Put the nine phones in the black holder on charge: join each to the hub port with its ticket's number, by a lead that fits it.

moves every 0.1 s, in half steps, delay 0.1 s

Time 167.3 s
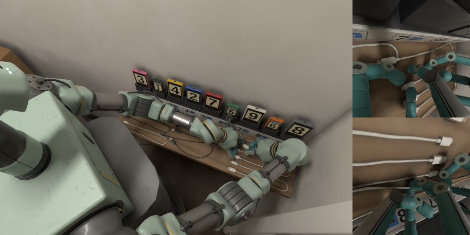C561 R570722332466587535440451563013t500528603i508501641m493501641e532662271 L560721340567574511573432512010t500499646i516491609m483490608e456672361

Rt500499497 Lt500501500
Ri491499495
Lt500501501
hold
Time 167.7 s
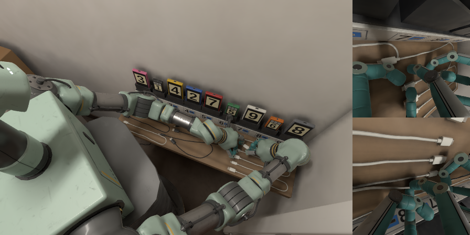C561 R570721332466587535440451563012t500527599i507501641m493501641e532662271 L560721340567574511573432512010t500500646i516491609m483490608e456672361

hold
L496494500
L491490500
R496494500 L484480499
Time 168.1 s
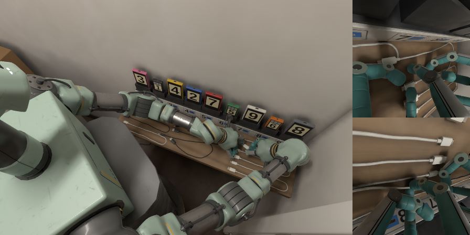C561 R570722332466587535440451563012t500527599i507501641m493501641e532662271 L560721340567574511573432512010t500500647i516491609m483490608e456672361

R496492500 L476470496
R496488500 L466456494
R496482500 L459446493
R495474498 L460448495
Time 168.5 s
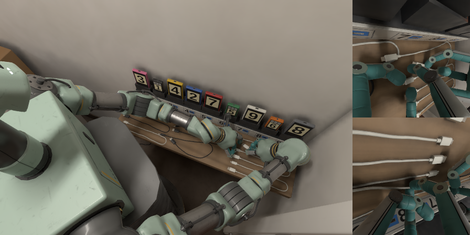C561 R570721332466587535440451563012t500527599i507501641m493501641e532662271 L556716340567574511573432512010t500500647i516491609m483490608e453672364

R496468497 L467456496
R496466497 L479472497
R496468497
R497474499
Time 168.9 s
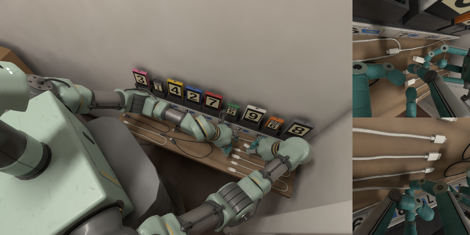C561 R570717332466587535440451563012t500527599i507501641m493501641e532663270 L552710339567574511573432512010t500500647i516491609m483490608e450673366

R496480500
hold
hold
hold
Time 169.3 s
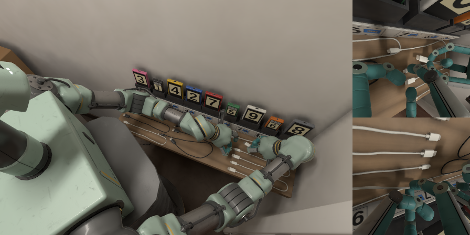C561 R570714332466587535440451563012t500527599i507501641m493501641e532662270 L552710339567574511573432512010t500500647i516491609m483490608e450673366

hold
R496488497502502499500 L502486499498498496500
R498480496502506499500 L505472497494496492500
R499474494504514500500 L516444497490490485500
R501474493506524499500 L526422494485484478500e511502486
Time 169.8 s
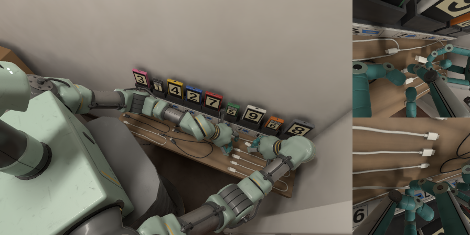C561 R571712332467587537441451564012t500527599i507501641m493501641e532664269 L553706339569572510570430515010t500500647i516491609m483490608e451673366

R504480489509534500500 L534402492481478474500
R506488488512542501500 L539392492477474471500
R507492488512546501500 L540384492475474467500
R506494488513548500500 L541388493475472467500
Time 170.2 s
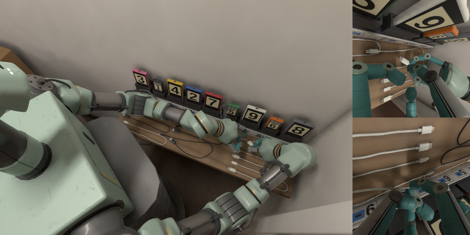C561 R572710331476585548456447572012t500527599i507501641m493501641e528670263 L559690338578562512556423532010t500500647i516491609m483490608e454673362

R506494488513548500500 L543402493475472466500
R506496488513550500500e457542476 L543422493475472467500
R507496488513550500500e456540481 L543450493475474467500
R506496490513550500500 L540472492477474467500
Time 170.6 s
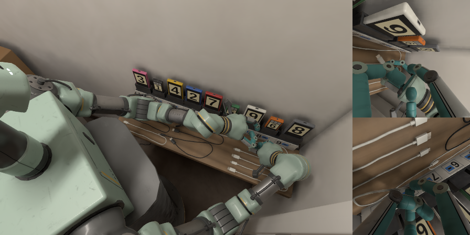C561 R574710329491581558477441578012t500527599i507501641m493501641e521678258 L567676337585549517535421550010t500500647i516491609m483490608e458673356

R506496490513548500500 L541488493477472467500
R505496491513548500500 L541496493477472467500
R506496490513548500500 L540498492475474467500
R506496490513548500500 L536500492479478470500
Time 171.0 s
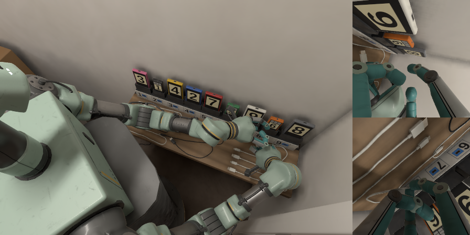C561 R576710328507576564498436577012t500527599i507501641m493501641e513684255 L574675336590536525512424564010t500500647i516491609m483490608e459675347

R507496492513548500500 L528500493482482477500
R506498495512548501500e445524515 L518498496488488484500
R508504503511542499500e451518523 L510498497493492490500
R511512513509536500500 L502498499
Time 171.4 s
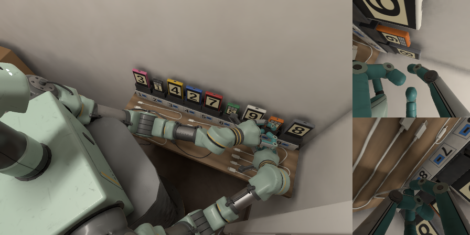C561 R578710327524572565518431570012t500527599i507501641m493501641e505688256 L579675335591528530499429570010t500500647i516491609m483490608e461675341

R511516519506524499500
R510516522
R506512517
R503504510499502498500
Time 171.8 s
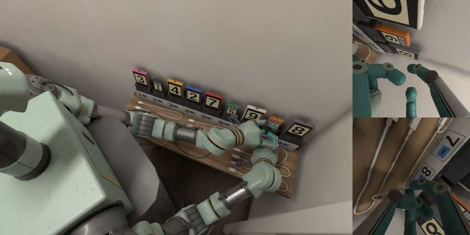C561 R580713330531570564525429565012t500527599i507501641m493501641e502688259 L579675335591528531498429571010t500500647i516491609m483490608e461675340

hold
hold
hold
hold
hold
